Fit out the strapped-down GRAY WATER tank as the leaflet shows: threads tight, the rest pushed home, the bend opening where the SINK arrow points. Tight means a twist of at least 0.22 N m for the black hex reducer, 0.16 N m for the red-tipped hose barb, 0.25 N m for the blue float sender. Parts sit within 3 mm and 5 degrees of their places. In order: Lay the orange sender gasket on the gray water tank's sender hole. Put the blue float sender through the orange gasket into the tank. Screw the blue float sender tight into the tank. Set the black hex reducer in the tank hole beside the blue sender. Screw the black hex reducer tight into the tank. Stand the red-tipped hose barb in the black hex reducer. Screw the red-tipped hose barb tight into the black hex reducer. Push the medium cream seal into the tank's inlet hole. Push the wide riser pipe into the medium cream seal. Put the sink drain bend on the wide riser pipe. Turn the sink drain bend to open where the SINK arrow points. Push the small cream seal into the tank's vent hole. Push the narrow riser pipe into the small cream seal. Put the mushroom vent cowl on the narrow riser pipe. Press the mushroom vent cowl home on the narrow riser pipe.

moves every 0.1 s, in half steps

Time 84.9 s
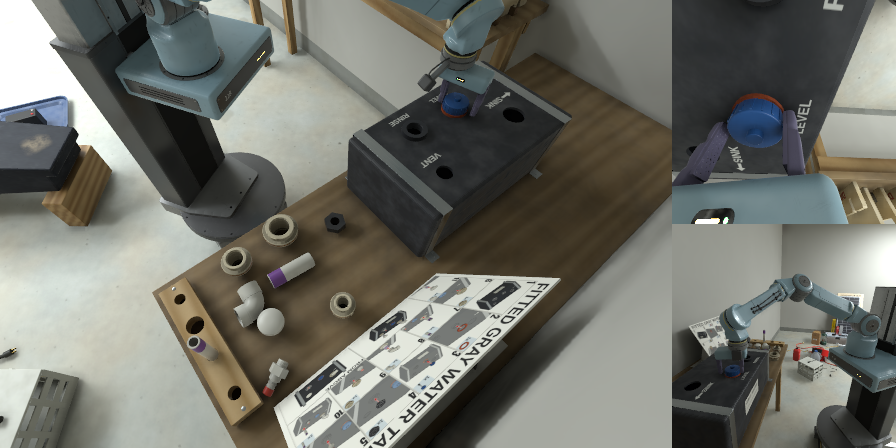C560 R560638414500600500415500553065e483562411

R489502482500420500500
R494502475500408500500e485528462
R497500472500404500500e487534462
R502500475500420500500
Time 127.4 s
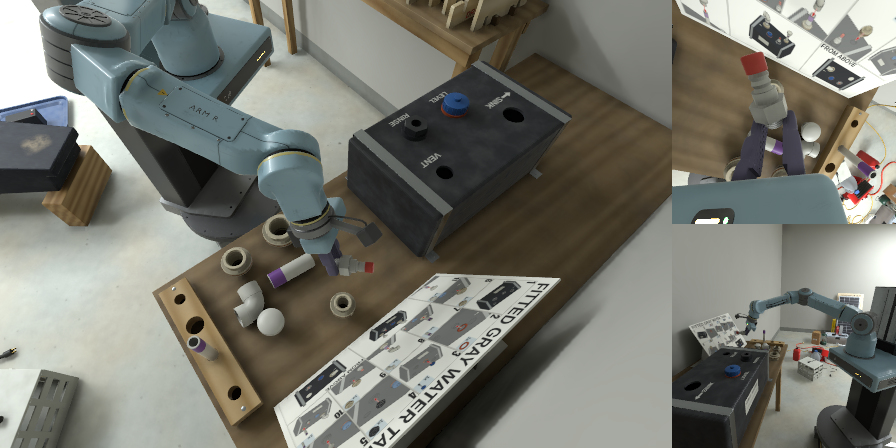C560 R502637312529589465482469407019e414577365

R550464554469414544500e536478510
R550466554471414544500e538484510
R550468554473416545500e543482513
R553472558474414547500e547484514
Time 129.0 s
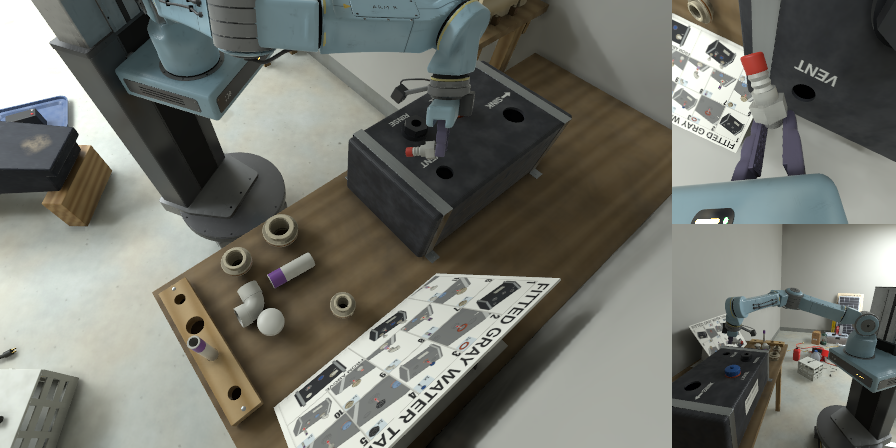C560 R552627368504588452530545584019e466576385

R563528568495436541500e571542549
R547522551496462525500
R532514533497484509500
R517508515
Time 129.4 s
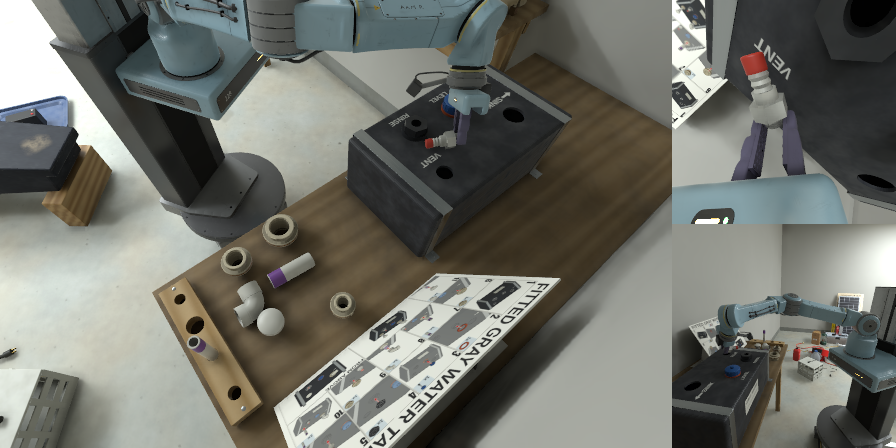C560 R561631378502587450501550587019e478582394

R507506507
R503502504
hold
hold
hold
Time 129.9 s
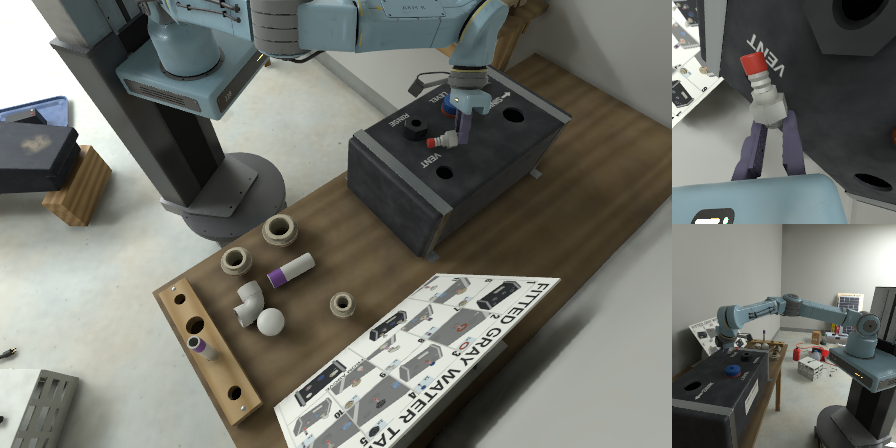C560 R562632379503587451501549587019e479583395

hold
R502518498500502498500
R501536496499504496500
R502538498
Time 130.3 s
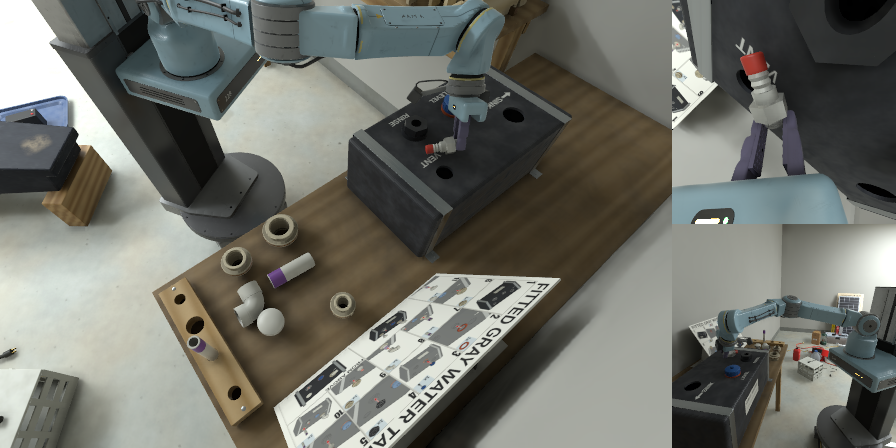C560 R562637378503587450503550587019e479585395

R500524498
R500512500
hold
hold
R500504500
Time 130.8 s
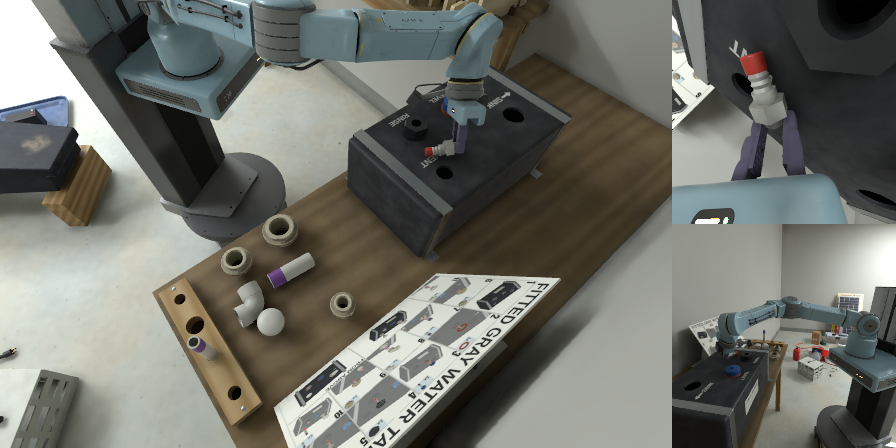C560 R562638378503586450503550586019e479586395

R500500498502502500513
R500498498
hold
hold
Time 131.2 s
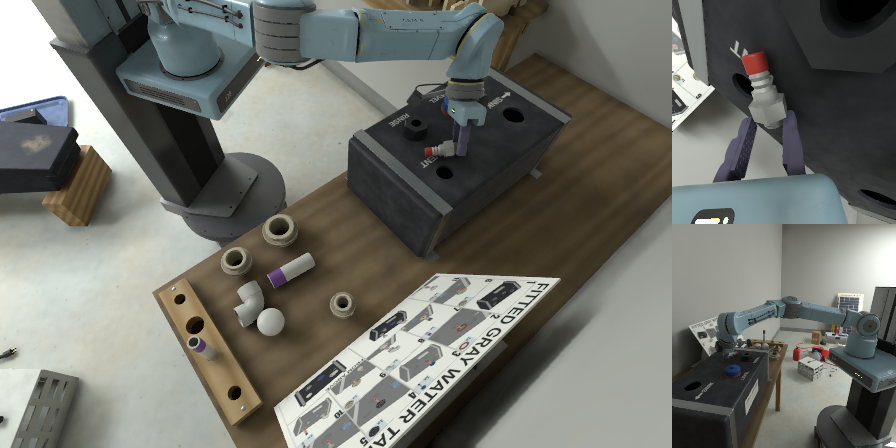C560 R562638378502587450504549587032e479586395

R500500502
R501502504
R501504508
hold
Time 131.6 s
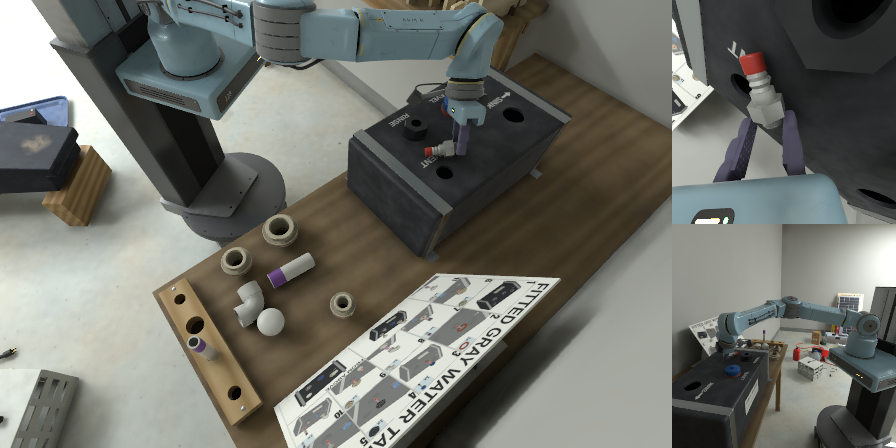C560 R562638379503587450504549587032e479586395

hold
hold
R498478514e498490500
R498456525499502496500
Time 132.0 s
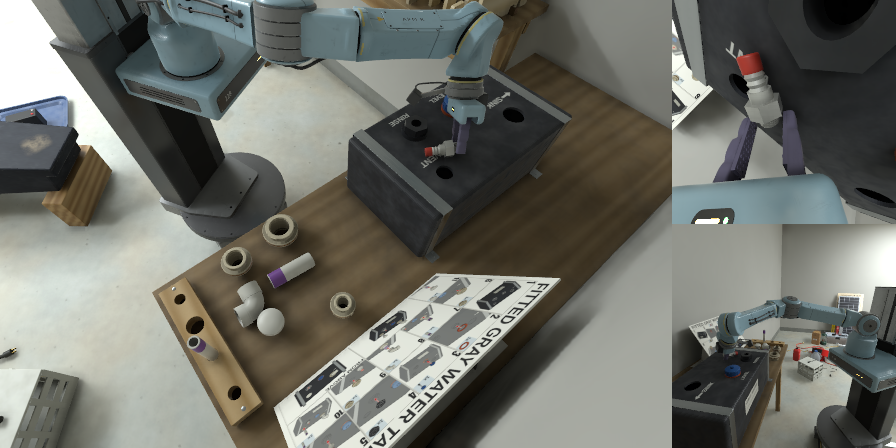C560 R562637380503587451504549587032e479585395

R496452523504522477500
R494466511511544458500
R489478498517558446500
R486484490522564441496e448482458
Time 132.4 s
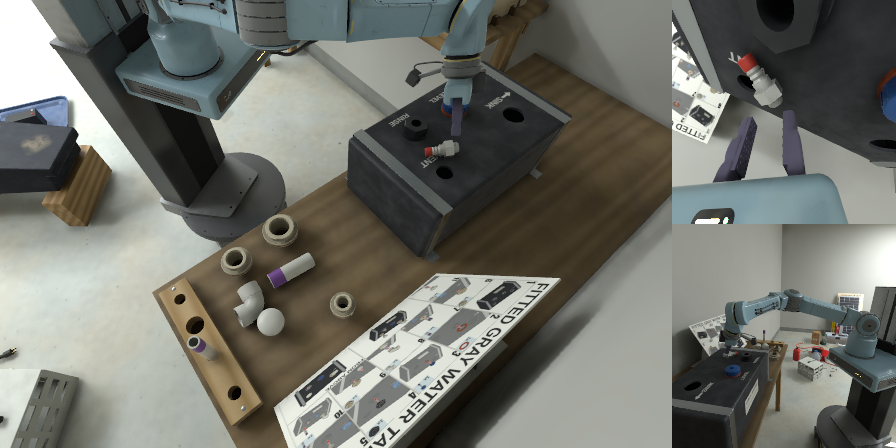C560 R560629383513588455541537583032e473577391

R483490487527564445500e444490457
R483492487531564446500e444492459
R486492488534564448500e445494463
R485494486536566449500e445498465
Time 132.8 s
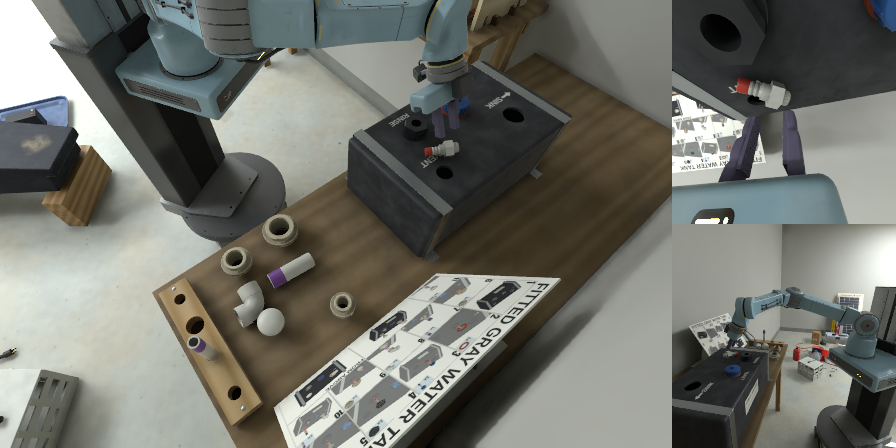C560 R557627380530588465583494556028e461575382

R485494486540564450500e448502466
R486494488544564452500e446506467
R486496488549564455500e448510468
R486496488552562459500e448514470
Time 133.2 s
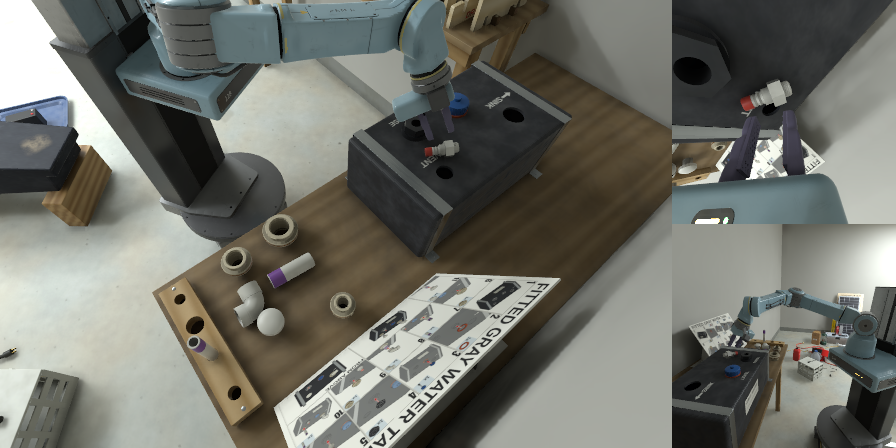C560 R554625378546585475588453502028e449576375

R486496488554558462500e449518472
R483494487558560462500e444522471
R483494487561560465500e445524473
R484496489562554469500e449528476
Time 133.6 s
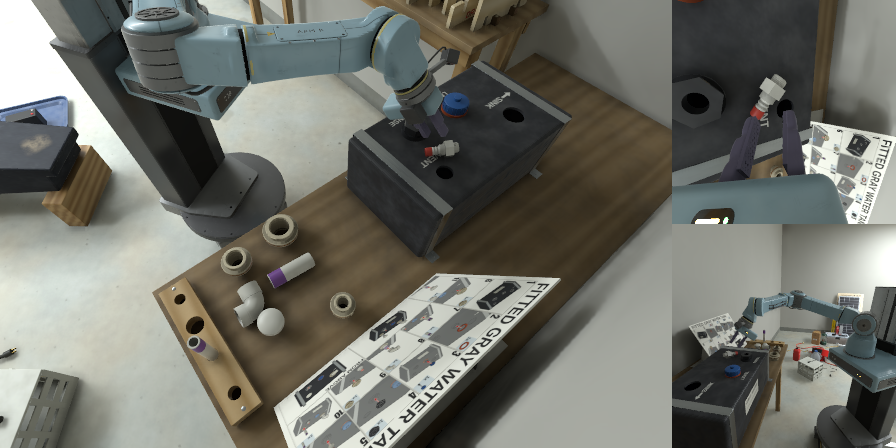C560 R550624375560579487561444444028e438580369

R482498487566554470500e452532478
R479498485568552472500e448536479
R482500487565546477500e454540482
R483506487562540481500
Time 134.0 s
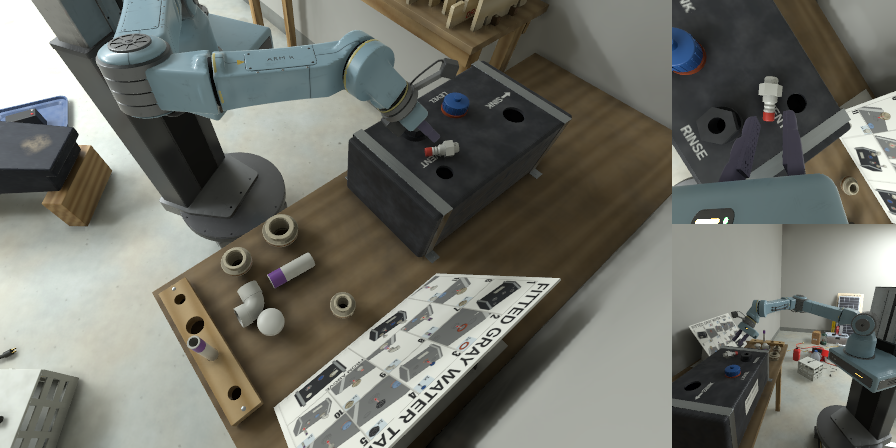C560 R546624372572569498522475406028e427588365

R490510492545528488500
R497514496525516494500
R500510500513508496500
R500506498
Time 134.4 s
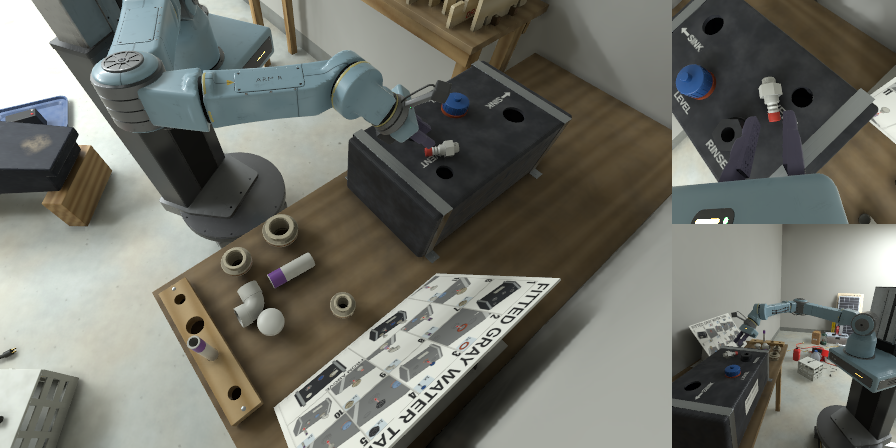C560 R545626371576564504506499400028e424592363

R500502500502500500500
hold
hold
hold
hold
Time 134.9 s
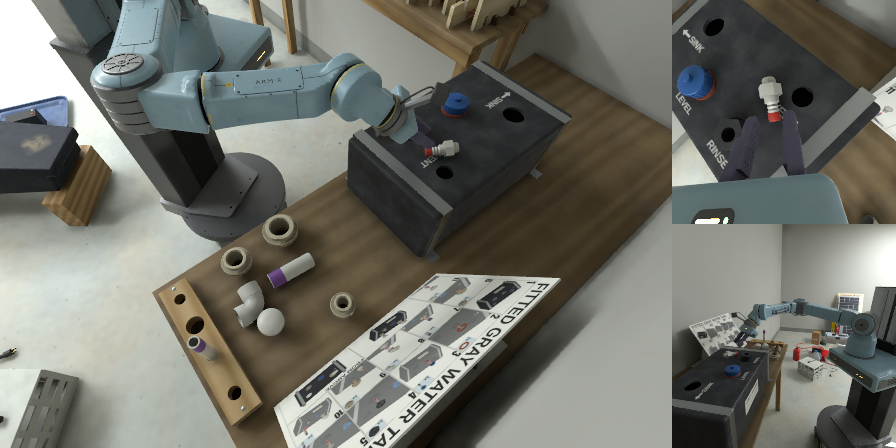C560 R545626371577564504506499400028e423593363

R507522507502500500500
R515542514e514534500
R518550513
R515542507500500502500
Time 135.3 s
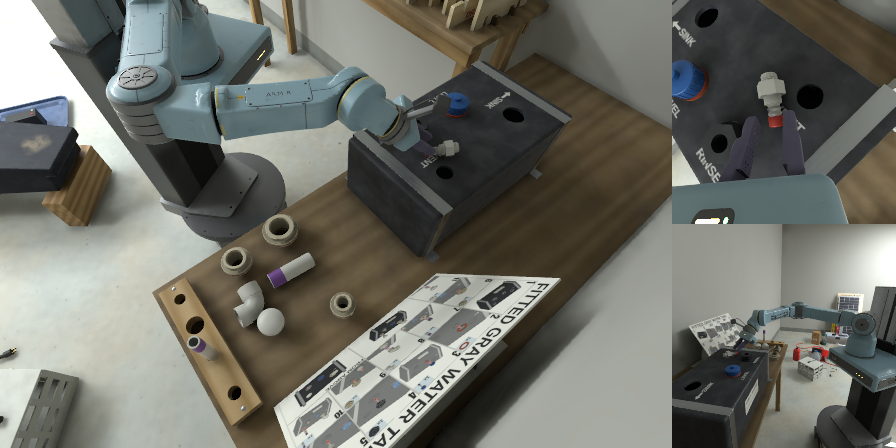C560 R548634373577564505506501400028e426598363

R511534506
R508524509
R503510506
hold
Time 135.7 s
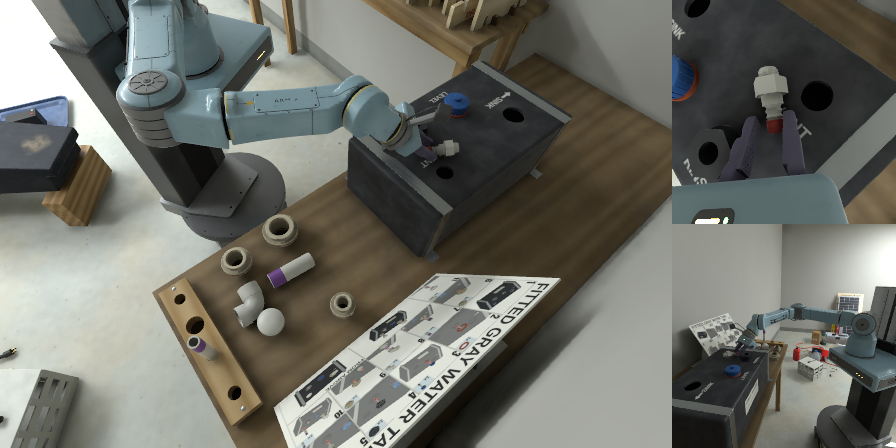C560 R549638374576565505506501400028e428600364

hold
R500500500500498500472
hold
hold
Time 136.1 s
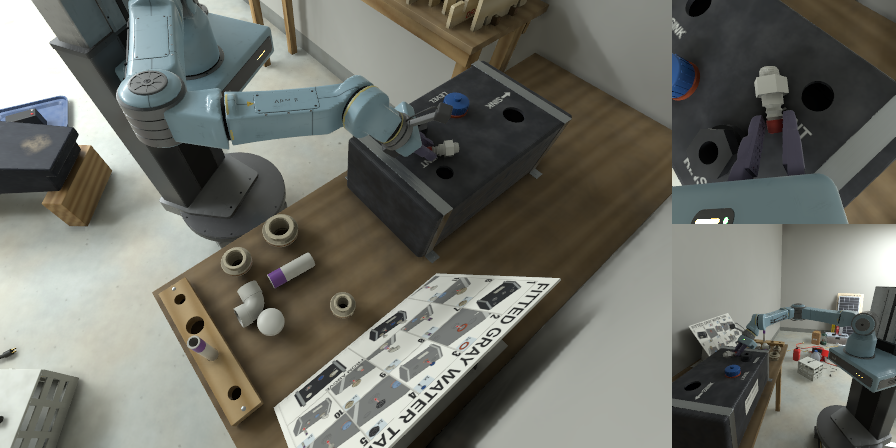C560 R549638374576565506507501400018e428600364

hold
hold
hold
hold
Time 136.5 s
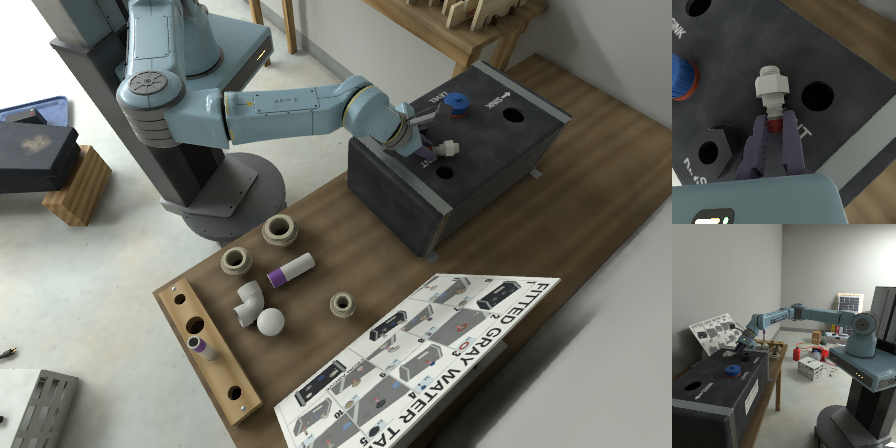C560 R549638374576565506507501400016e428600364

hold
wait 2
R500474502486492498500
R501450504467480500500e500466502
R497442517443464502500e501452504
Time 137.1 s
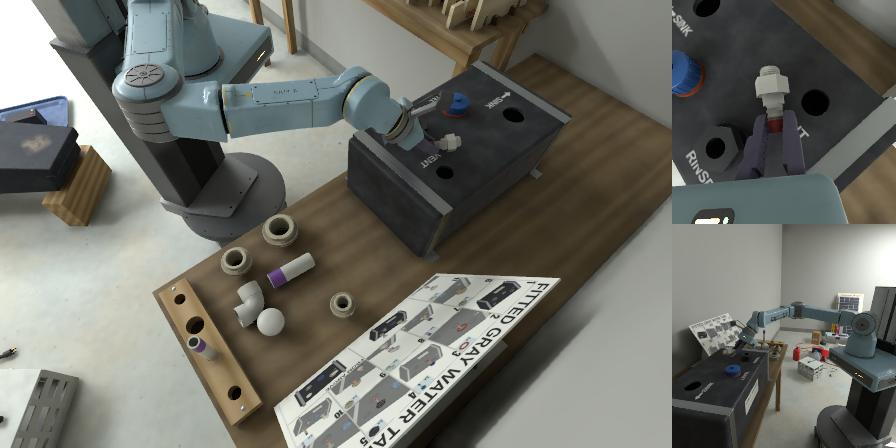C560 R549633375576565503514489402016e428596364

R497450529425454503500e505444507
R494456536417448504500e506440509
R492464538418446508500e506442511
R492468538417446512500e511440514
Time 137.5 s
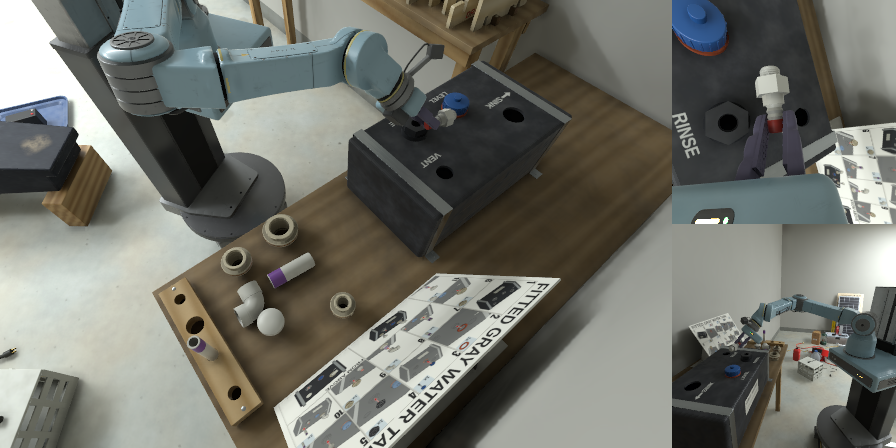C560 R548624381575565494543444429016e429584366

R495470539419448514500e516436520
R493472540420448516500e516434524
R491474540418446518500e517432528
R491474540421448522500e520430531
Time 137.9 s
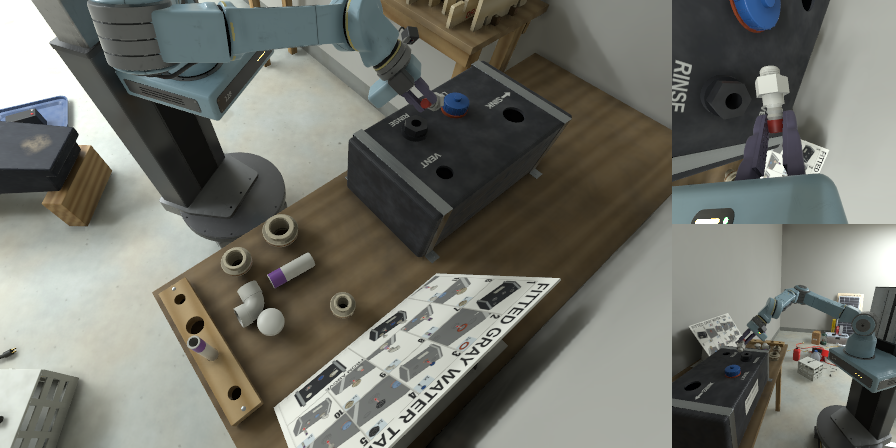C560 R546617390573566482567426505016e432570371

R491476540421448524500e523428537
R489478544422448528500e524426543
R490478548422448530500e527426548
R490486550430452528500e529436550
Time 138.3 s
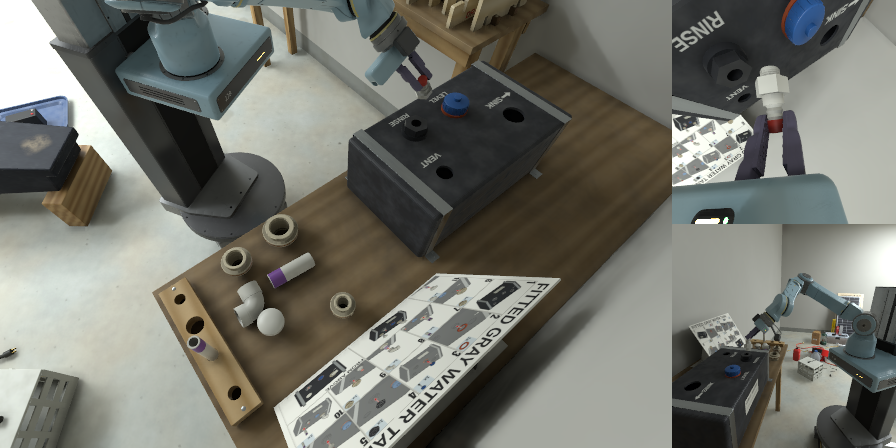C560 R544613400570565471563463568016e438554380

R490496546438458527500e528448546
R492510534457472520500e524472530
R495518517478486512500e516494511
R499516506491492506500e511504502
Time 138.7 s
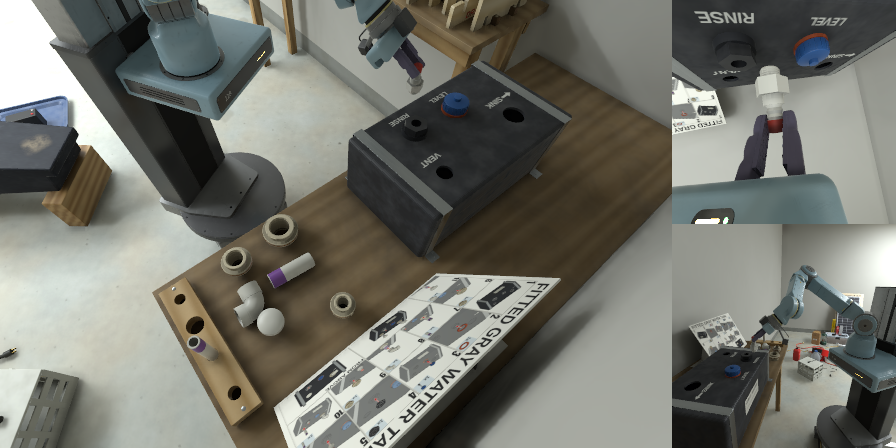C560 R542614407568564465548498588016e443547387

R500508502
R498502502498500500500
hold
R500500500500500500500
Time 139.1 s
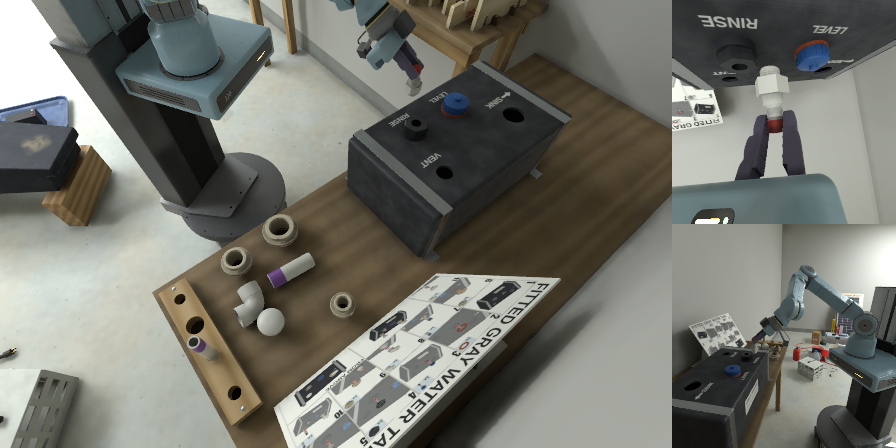C560 R541615408568564464547500589016e443547387

hold
hold
hold
R503506473498500500500
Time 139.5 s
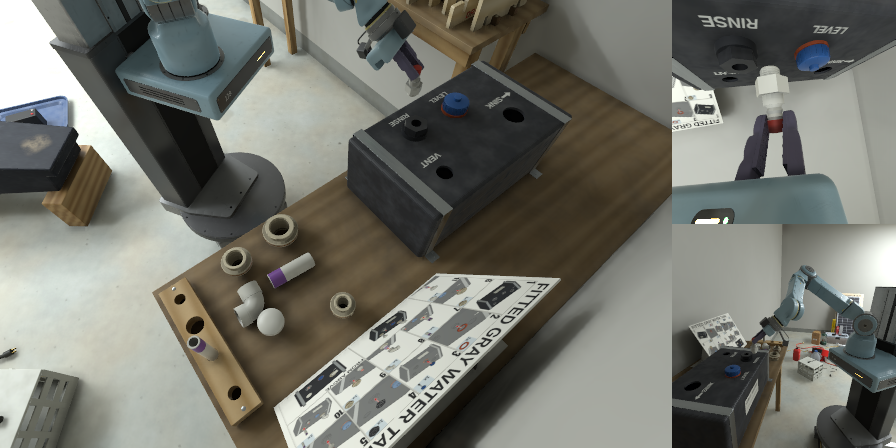C560 R541615407568564464546500589016e443547387

R507510446496500501500e488520480
R509514434496500503500e486526476
R508514442496500503500e488524480
R504514463496500501500
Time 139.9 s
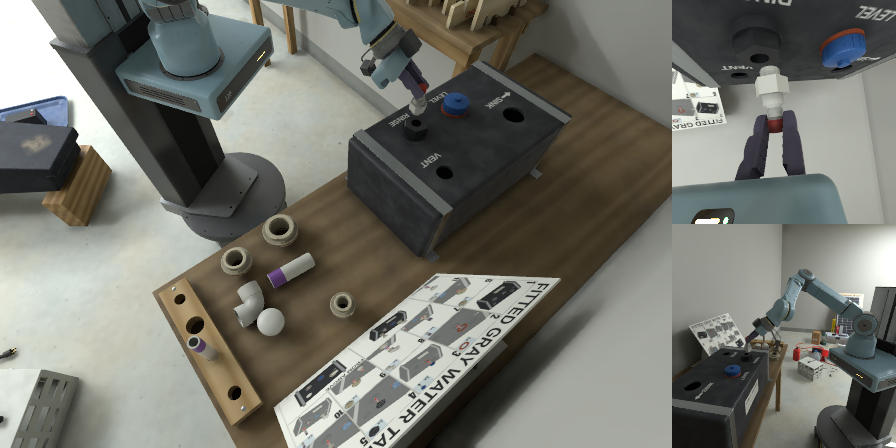C560 R543618395567564463546503589016e441552382

R501514484
R502510498
R500506500
hold
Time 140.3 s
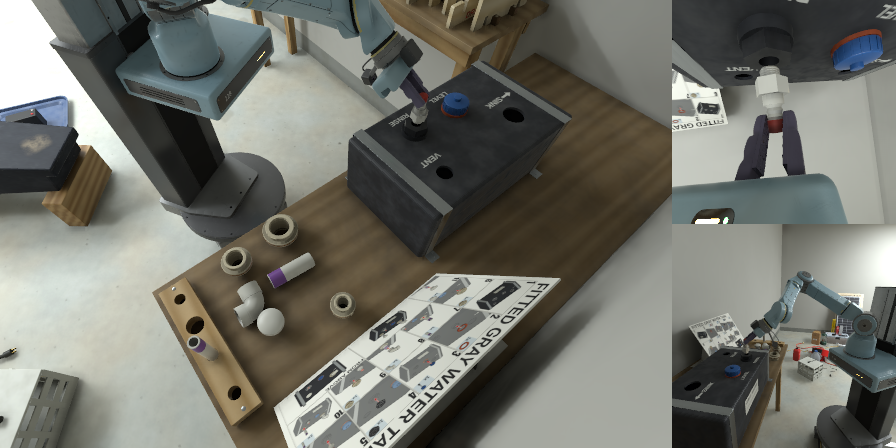C560 R544620393567564462546504589016e441554381

hold
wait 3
R502502502
R503506504
R500510502
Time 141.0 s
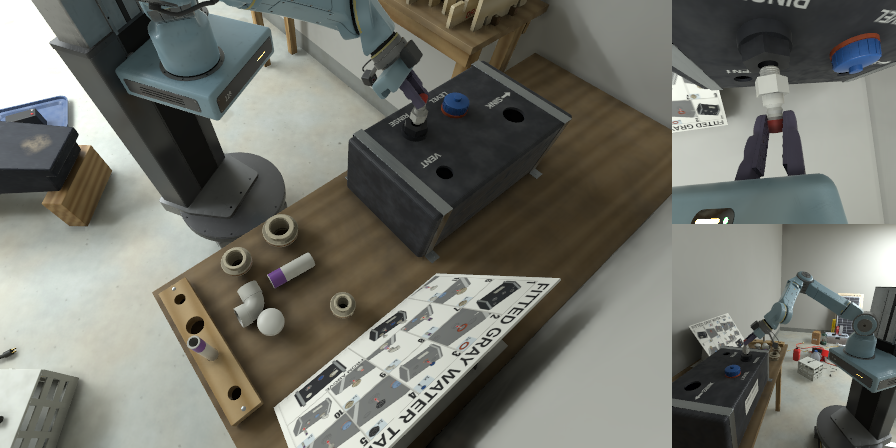C560 R544621394567564462546504589016e441554381

R500512500
R500514500
R500514500
R500510500
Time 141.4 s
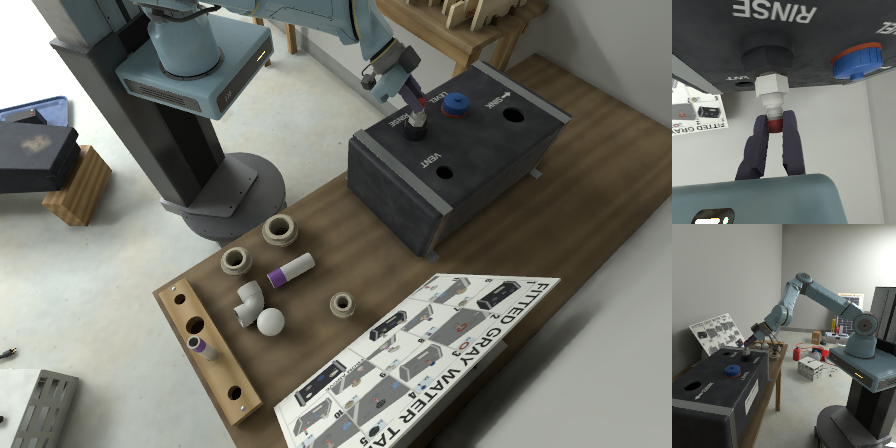C560 R544623394567564462546504589016e442556381

hold
hold
R502504500500500500526
hold
hold
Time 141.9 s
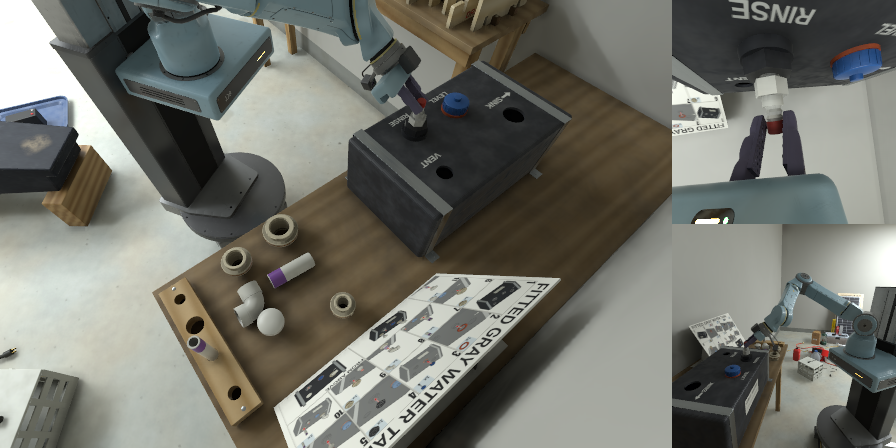C560 R544624394567564462546504589025e442556380

hold
hold
hold
R501500504505500507500e505494505
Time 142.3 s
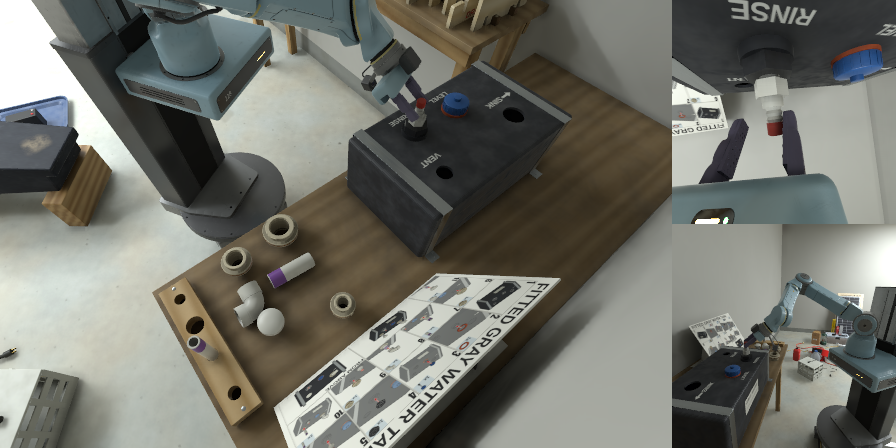C560 R544624394567564462546504589042e442557380

R504502511511500518500
R505506515517500529500e525474528
R504514513521502537500e530486523
R501520508523494541500e524524498
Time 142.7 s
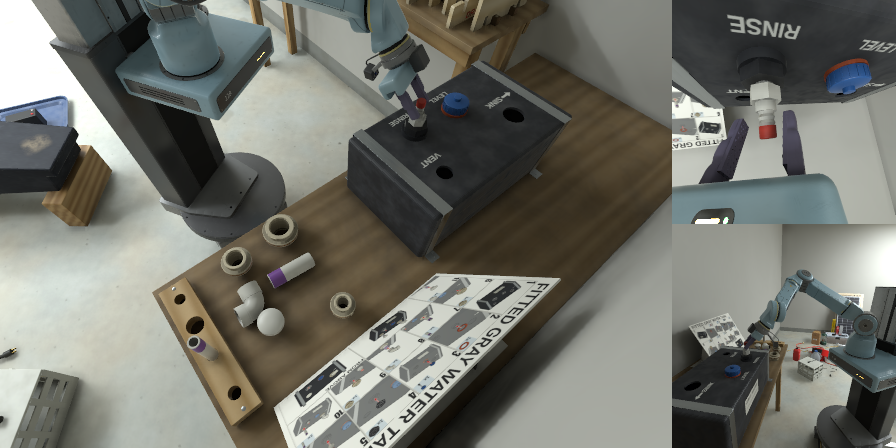C560 R545625396552580470546503589042e447553385

R497524507524480545500e519550480
R492526503520462545500e519558479
R491522506513446542500e522554484
R487520504511440543500e529550493
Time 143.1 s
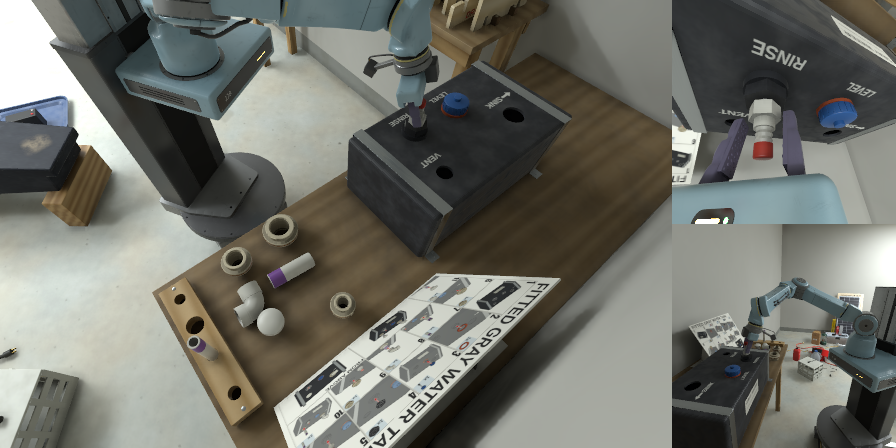C560 R544630397528596492520502598042e451564381

R488516500509454543500
R491512497505470544500
R495506497501484528500
R499502494500494510484
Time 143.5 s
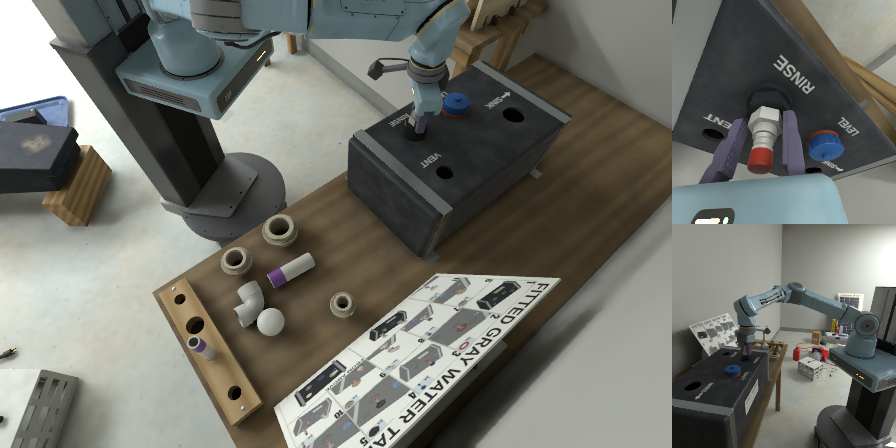C560 R542632397501600500494500600042e461569385

hold
hold
hold
R500500500500502500494
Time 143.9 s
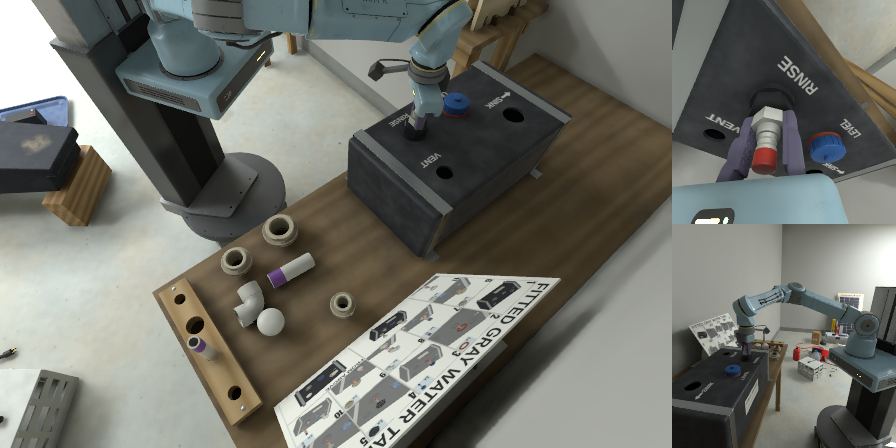C560 R542632396500600500494500600029e461569385

hold
hold
R504498501500524500500
R506498501500554500500
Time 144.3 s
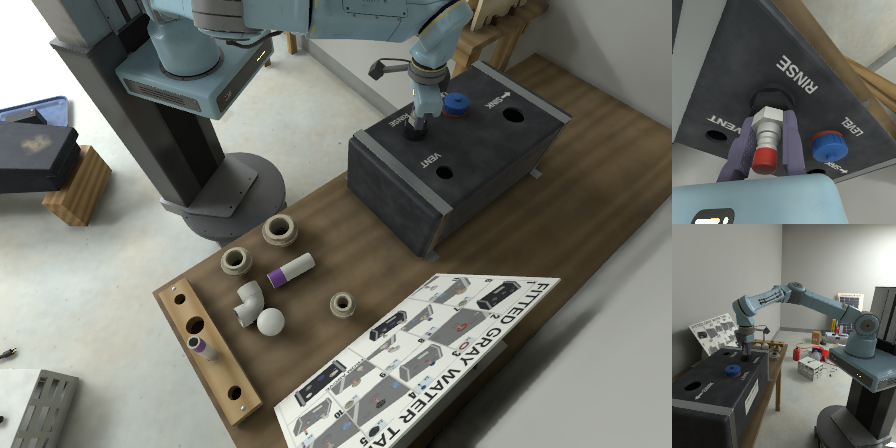C560 R542632396500600500502500600029e462568385

R510498498500576500500
R512498498500592500500
R511498494498600500500
R509498492500600500500
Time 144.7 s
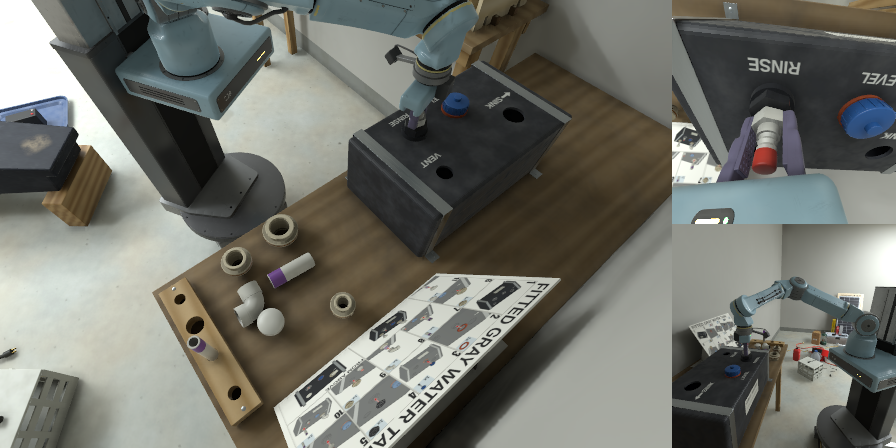C560 R544633395500600500563500578029e465562391

R508498490500600500500
R507498491500600500500
R504498489500600500500
R502498489500600500500
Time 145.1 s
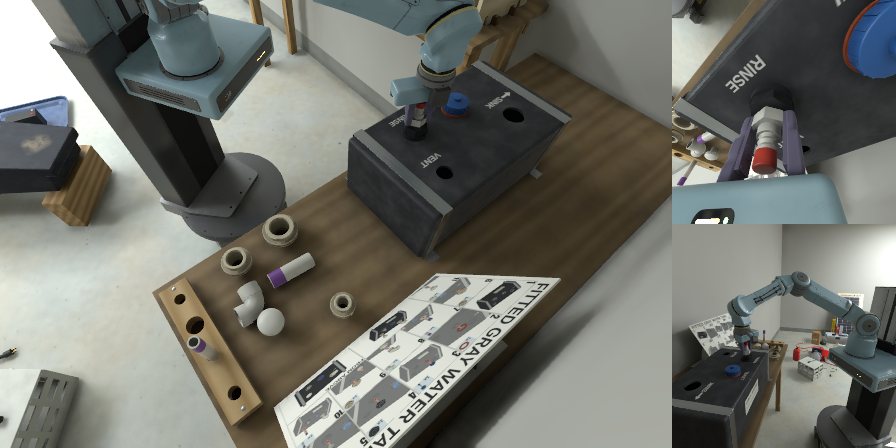C560 R546633393500600500599500513029e467557397

R498498488500600500500
R496498490500600500500e505484519
R494498491500600500500e501490508
R492498491500598500500e496496499
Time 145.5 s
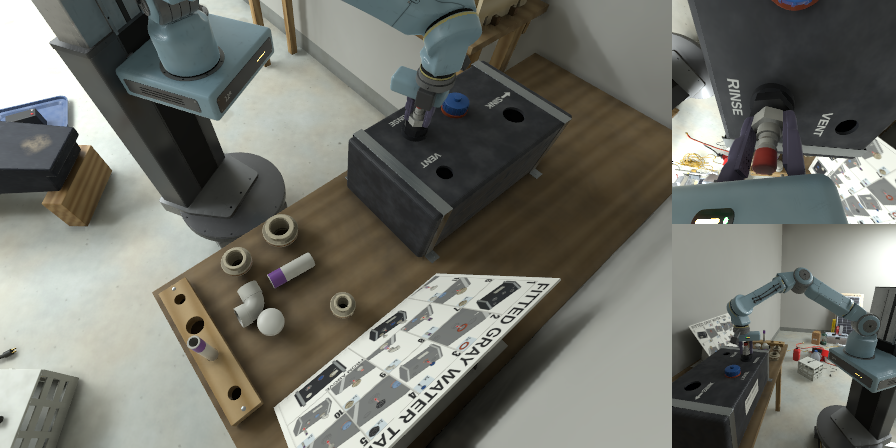C560 R545633390500600500581500441029e469554400

R491498493500600500500e493496497
R489498496500602500500e491494497
R487498498500602500500e491490497
R488498500500600500500e492490499
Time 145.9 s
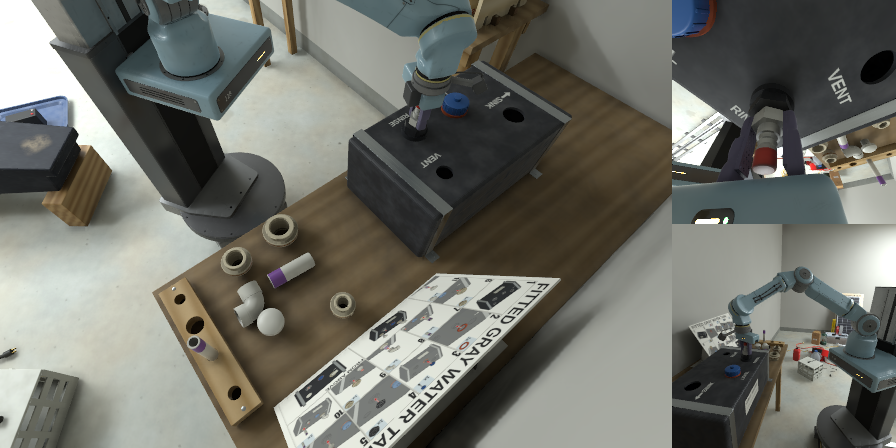C560 R543633388500600500517500401029e467552400

R486496502500600500500e492490499
R487496504500600500500e490488502
R487496508500600500500e492488503
R490496510500602500500e492488503
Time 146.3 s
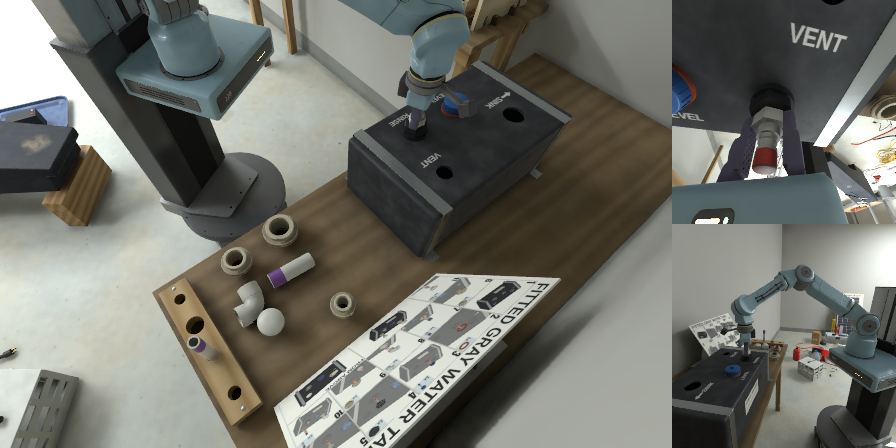C560 R540633389500600500444500417029e465550400

R492496512500598500500e495488505
R492496514500596500500e497488505
R496496515500596500500e497490507
R496496515500594500500e499492506
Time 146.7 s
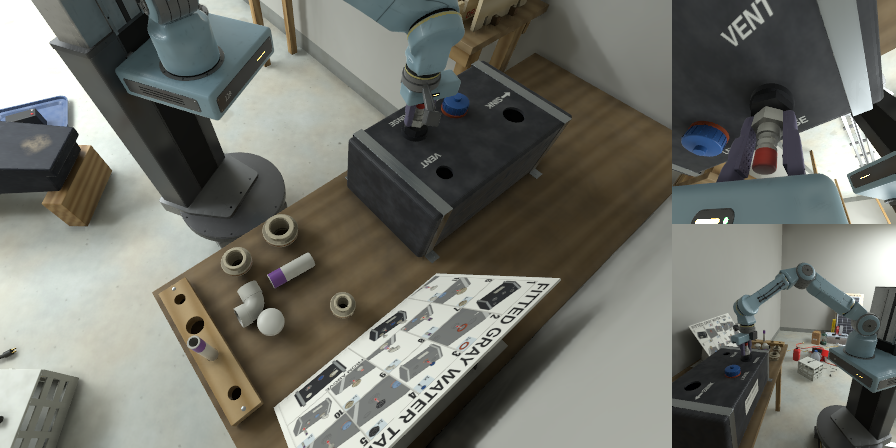C560 R538633391500600500403500477029e465548401

R500496514500594500500e499494506
R503496516500594500500e501494506
R505496515500594500500e503496506
R506496513500594500500e505500505
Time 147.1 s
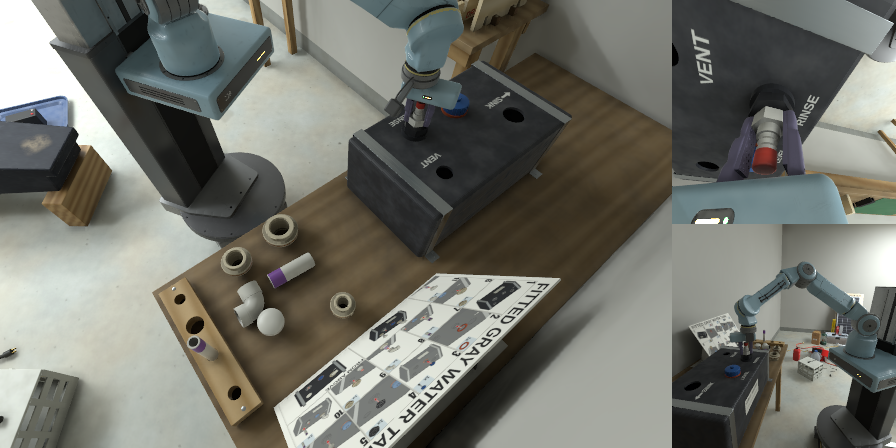C560 R539633394500600500411500546029e465547402

R506496511500584500500e505500505
R506496509500564500500e505500505
R505496507500540500500e503500504
R503496506500516500500
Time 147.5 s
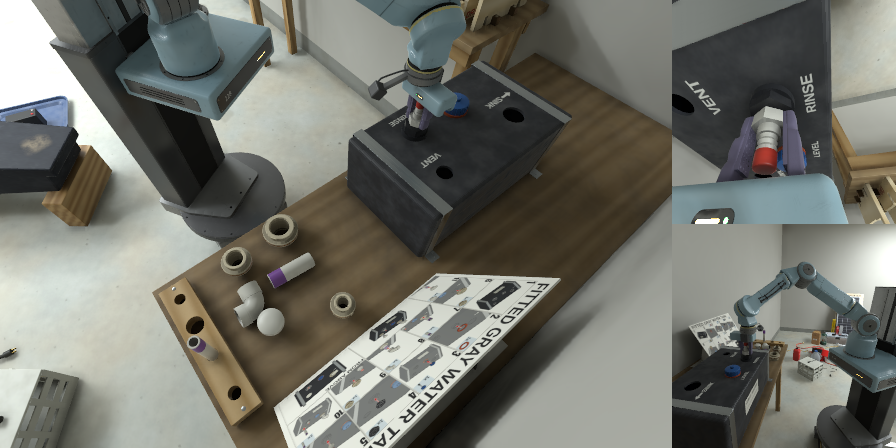C560 R540633395500600500444500583029e466548403

R501496504
hold
R501496504500498500513
hold
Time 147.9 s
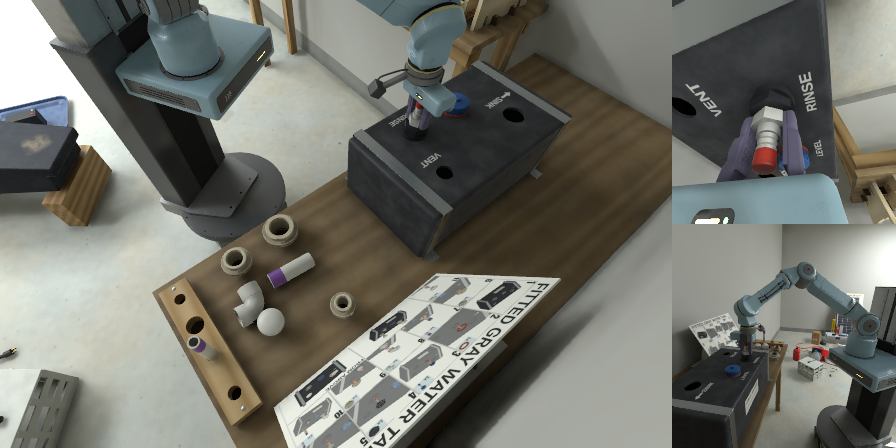C560 R540633395500600500446500584032e466548403

hold
hold
hold
R496500501500484500500
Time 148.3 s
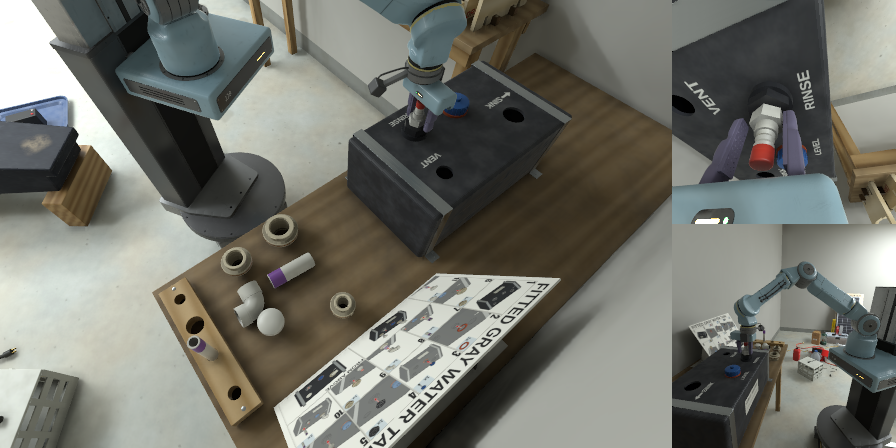C560 R540632396500600500445500584042e466547403

R488500502500460500500
R486500498500432500500
R488500490500410500500e477520461
R491502483500396500500e476532453
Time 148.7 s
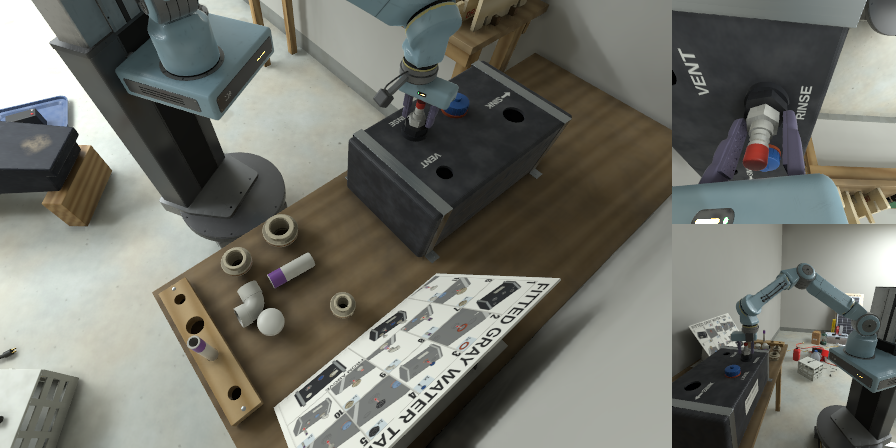C560 R538632395500600500413500549042e462549398

R492502479500394500500e478536455
R499500480500394500500e483540458
R503500479500392500500e487544462
R505500481500394500500e492546467
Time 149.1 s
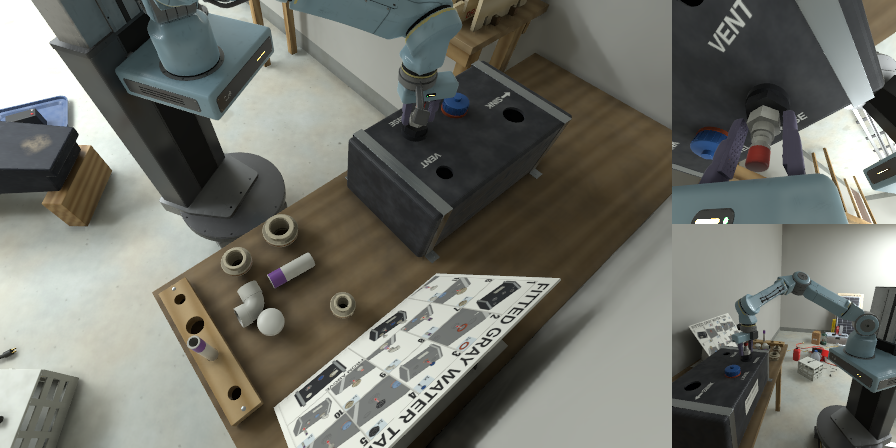C560 R537632391500600500402500481042e458558389

R509500484500392500500e497550470
R512500486500394500500e501552473
R514502487500392502500e506554479
R517502491500394502500e514550487
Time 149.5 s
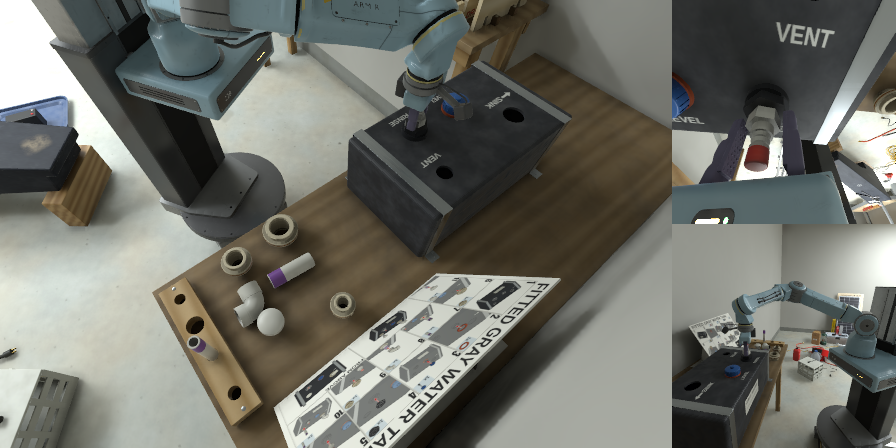C560 R540632387500600500456500410042e458569383

R520502497500394500500e514552489
R520502501500392500500e515550493
R519500503500394500500e516544497
R517500507500392500500e518544499
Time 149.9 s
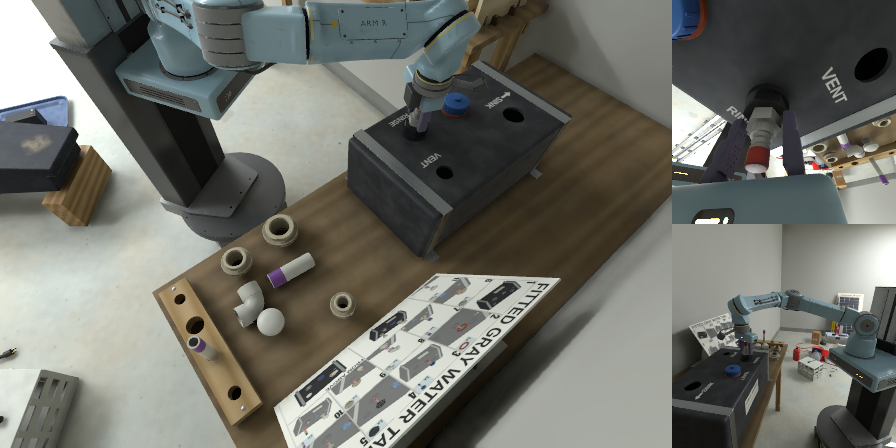C560 R544632387500600500535500406042e462580381

R516502509500392500500e518544501
R515502514500392502500e519542505
R511502516500394502500e517538505
R507500519500392500500e513542502
